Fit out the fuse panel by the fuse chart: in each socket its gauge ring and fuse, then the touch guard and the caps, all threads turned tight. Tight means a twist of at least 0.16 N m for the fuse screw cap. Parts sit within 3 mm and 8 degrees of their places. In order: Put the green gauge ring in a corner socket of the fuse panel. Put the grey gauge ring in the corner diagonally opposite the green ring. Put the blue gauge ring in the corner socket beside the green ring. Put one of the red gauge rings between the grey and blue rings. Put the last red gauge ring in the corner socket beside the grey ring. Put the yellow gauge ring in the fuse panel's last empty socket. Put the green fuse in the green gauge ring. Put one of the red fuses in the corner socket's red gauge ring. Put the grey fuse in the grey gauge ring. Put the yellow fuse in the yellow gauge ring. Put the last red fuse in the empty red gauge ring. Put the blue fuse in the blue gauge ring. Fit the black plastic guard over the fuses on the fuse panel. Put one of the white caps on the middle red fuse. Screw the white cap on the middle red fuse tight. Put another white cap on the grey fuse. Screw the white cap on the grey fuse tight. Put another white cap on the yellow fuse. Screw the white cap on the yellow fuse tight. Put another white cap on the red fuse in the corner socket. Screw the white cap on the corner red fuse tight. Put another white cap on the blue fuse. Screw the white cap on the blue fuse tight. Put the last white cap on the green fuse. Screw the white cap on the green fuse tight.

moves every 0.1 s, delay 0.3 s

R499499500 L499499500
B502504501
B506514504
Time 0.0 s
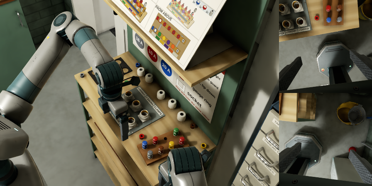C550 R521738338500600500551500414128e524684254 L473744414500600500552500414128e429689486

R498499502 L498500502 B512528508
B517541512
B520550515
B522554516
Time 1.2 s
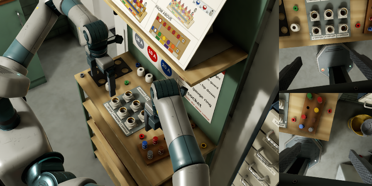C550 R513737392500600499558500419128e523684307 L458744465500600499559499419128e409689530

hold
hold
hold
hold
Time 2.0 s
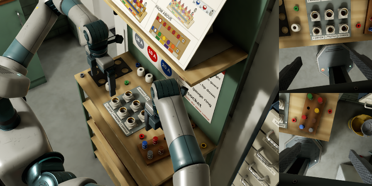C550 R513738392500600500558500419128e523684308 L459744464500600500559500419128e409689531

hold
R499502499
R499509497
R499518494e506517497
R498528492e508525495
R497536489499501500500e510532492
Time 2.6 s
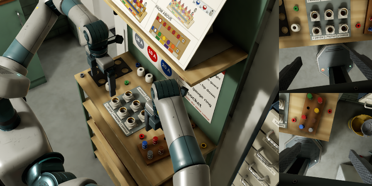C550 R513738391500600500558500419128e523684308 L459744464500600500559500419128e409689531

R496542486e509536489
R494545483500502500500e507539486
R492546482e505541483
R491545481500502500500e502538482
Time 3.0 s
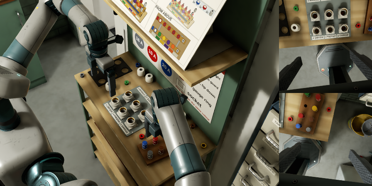C550 R513748388500600499558500418128e526694305 L459744464500600500559500419128e409689531

R490542481500502500500e500536483
R489536482500502500500e498531483
R489529484e497526485
R491522488500501500500e498521488
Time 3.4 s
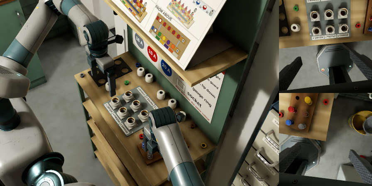C550 R511764382500600500556500417128e527707299 L459744464500600500559500419128e409689531

R493514492500501500500
R495507496
hold
hold
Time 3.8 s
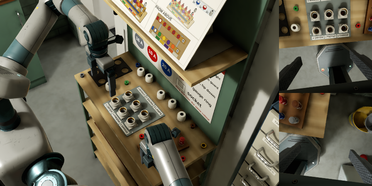C550 R508774377500600500555500416128e526714295 L459744464500600500559500419128e409689531

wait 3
R498498500
hold
hold
R498498500
hold
hold
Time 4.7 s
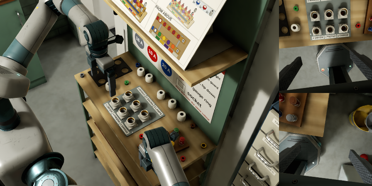C550 R507775376499600500554500416128e526716294 L459744464500600500559500419128e409689531

hold
L500509504500500500460
L502519508500500500460
L504534515500501500460
L506543520500501500460
L508549524500501499469
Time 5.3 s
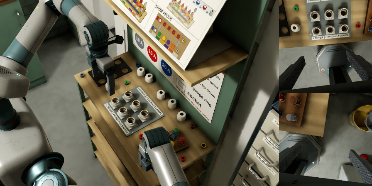C550 R507775376499600500554500416128e526715294 L459745464500600500559500419095e409689532

L509549527500501499500e492535513
L510548529e490535513
L511546531500502499500e488531512
L512544534e488531511
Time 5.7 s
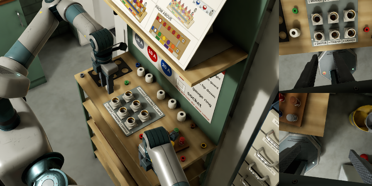C550 R507775376499600500554500416128e526715294 L462760471499600500558500418040e409700536

L513541538
L515535543501501500500
L517529547
L519520551501502499500
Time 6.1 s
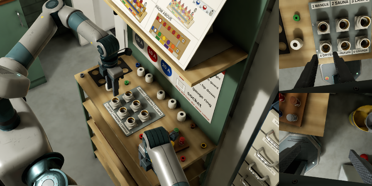C550 R507775376499600500554500416128e526716294 L467778484500600499556500417040e404713541

L520513554
L520508554
L518507549
L513508536
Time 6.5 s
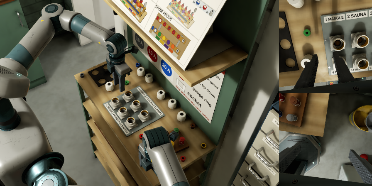C550 R507775376499600500554500416128e526716294 L474786501499600500555500416040e400720543

L508509522
L503506510
hold
hold
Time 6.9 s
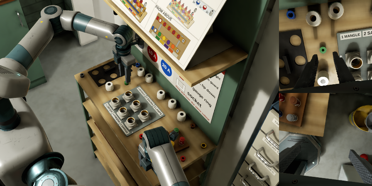C550 R507775376499600500554500416128e526716294 L479790515500600500554500416040e399722543

L499499499500501500500
hold
hold
L499499500
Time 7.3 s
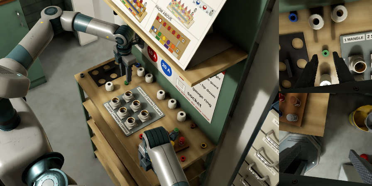C550 R507775376499600500554500416128e526716294 L479791515500600500554500416040e398723544

L499505500
L499516500500499500500
L499523500
L499523500e503510499
L499516500
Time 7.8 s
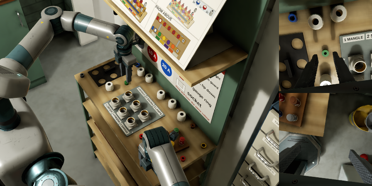C550 R507775376499600500554500416128e526716294 L479791515500600500554500416040e399724543

hold
hold
hold
hold
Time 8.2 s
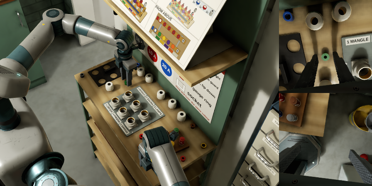C550 R507775376499600500554500416128e526715294 L479799515500600500554500416040e399726543

hold
hold
L498498500
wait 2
L499499500
hold
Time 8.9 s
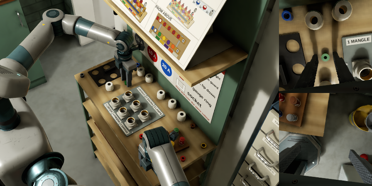C550 R507775376499600500554500416128e526715294 L479799515500600500554500416040e399726543

hold
L499499500500500500460
hold
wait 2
L499495499
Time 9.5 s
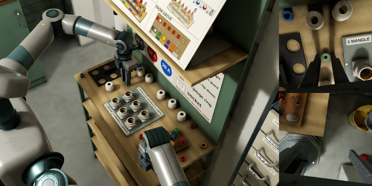C550 R507775376499600500554500416128e526715294 L479799516500600500554500416021e399726544

L499487499
L501477496
L503467490
L507466479
L512471466
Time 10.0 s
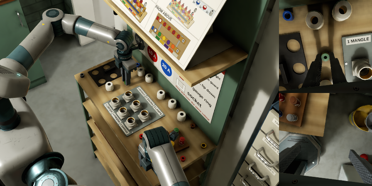C550 R507775376499600500554500416128e526715294 L479798515500600500554500416020e399726544

L517480454
L521489446
L522496442e544494477
L522498440
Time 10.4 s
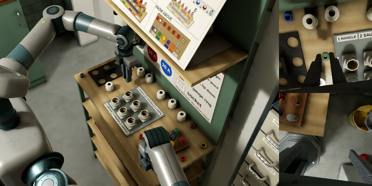C550 R507775376500600500554500416128e526715294 L482786508500600500554500416020e406720541

L522499440
L522499440
L522500443
L521501446
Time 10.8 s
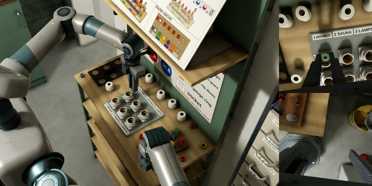C550 R507775376499600500554500416128e526716294 L490785488499600500554501416020e421718532

L517502455
L511503468
L506503482
hold
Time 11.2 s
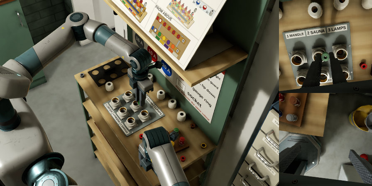C550 R507775376499600500554500416128e526716294 L497785471499600500554501416020e431718524

hold
hold
L498499499
hold
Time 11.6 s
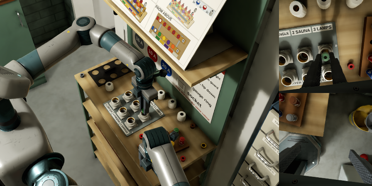C550 R507775376499600500554500416128e526716294 L501786462500600500554500416020e437718519

L498500500
L499505500
L499510501
L499511500
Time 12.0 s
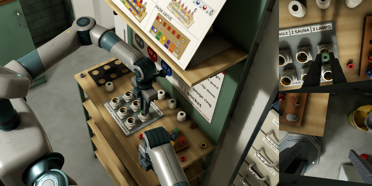C550 R507775376499600500554500416128e526716294 L500786462500600500554500416020e437719519

L499509500
hold
hold
hold
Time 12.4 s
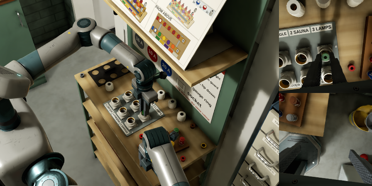C550 R507775376499600500554500416128e526716294 L501790462500600500554500416020e438721519

hold
L499499500500500499510
L499499500500500499504
hold
L498499501500500500500
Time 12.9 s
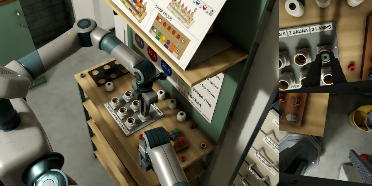C550 R507775376499600500554500416128e526716294 L501790462500600500554500416022e438721519

hold
hold
L499499500
hold
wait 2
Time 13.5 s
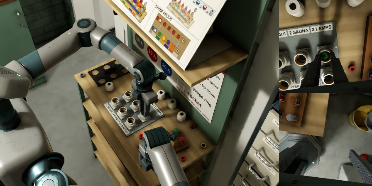C550 R507775376499600500554500416128e526716294 L501790462500600500554500416024e437721519

L493494505500500500515
L486489511
L473488522
L461491532e462492531
L452495540e453496536
L449497542e447498537
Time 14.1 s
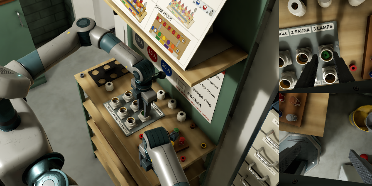C550 R507775376499600500554500416128e526716294 L499789463500600500554500416039e436720520

L449498542
L449499542
L449500542
L449500542
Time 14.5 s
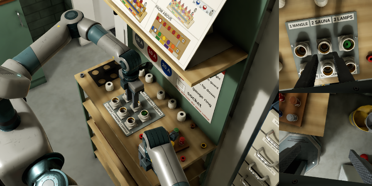C550 R507775376499600500554500416128e526716294 L485787475501600500554500416039e421718532

L449500543
L449499543e436500519
L449499542
L449499542
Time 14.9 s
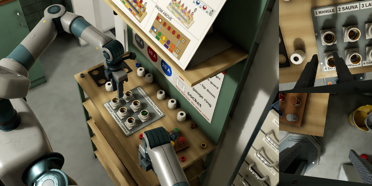C550 R507775376499600500554500416128e526716294 L466787491501600500554499416039e395720544

L449500542
L449500542
L450500542
L450500541
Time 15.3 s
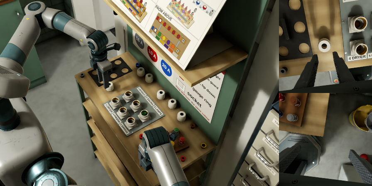C550 R507775376499600500554500416128e526716294 L451787504501600500554499416039e378720549

L453503539e442502494
L458506534
L471509524
L483509514
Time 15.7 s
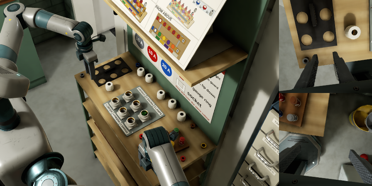C550 R507775376499600500554500416128e526716294 L432787521501600500554499416039e349723549

L493506506
L497503501
hold
hold
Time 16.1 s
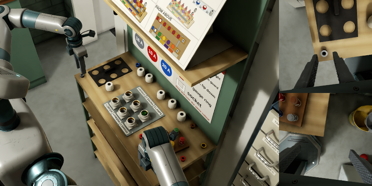C550 R507775376500600500554500416128e526716294 L423790529500600499554499416039e339724547

hold
hold
hold
hold
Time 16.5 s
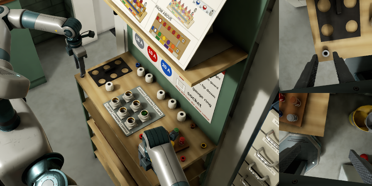C550 R507775376499600500554500416128e526716294 L422791529500600500554500416039e339724547

L500499499
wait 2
L500511499
L500521499
L499525499500501500500
L499519500
L499511500
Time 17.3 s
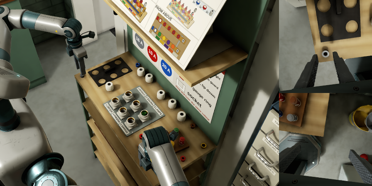C550 R507775376500600500554500416128e526716294 L422794529500600500554500416039e339725547

hold
hold
hold
L500499499500500500460
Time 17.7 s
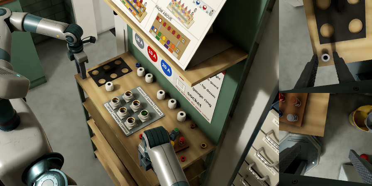C550 R507775376499600500554500416128e526716294 L422799529500600500554500416039e339727547

hold
hold
hold
L499498499
L499490499
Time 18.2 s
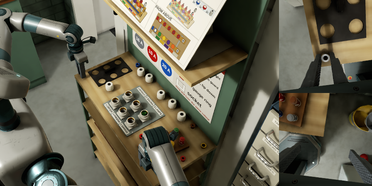C550 R507775376500600500554500416128e526716294 L422799529500600500554500416021e339727547

L501481497
L506469492
L513464484
L525468472
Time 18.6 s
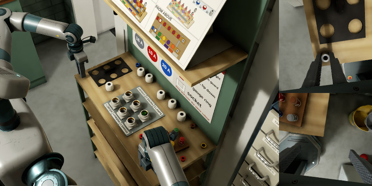C550 R507775376499600500554500416128e526716294 L422797529500600500554500416021e339726547

L536478461500500500500e552487507
L543488453e566488505
L547494449e572490502
L547498447e574493498
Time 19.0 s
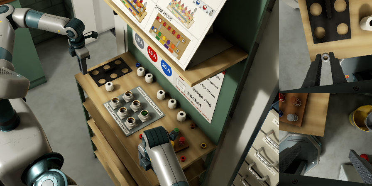C550 R507775376500600500554500416128e526716294 L428787523500600500554500416021e345723548

L547499447e574496494
L547499447e575496489
L547499448e573496485
L545500451e570498481
